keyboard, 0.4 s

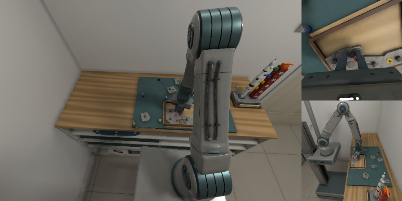R 174 709 423, 0 100 0, 94 0 -35, 24. Base. Camera 756, 0 82 57, 100 0 0

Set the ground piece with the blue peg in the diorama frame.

> d24 r30 w29 q3
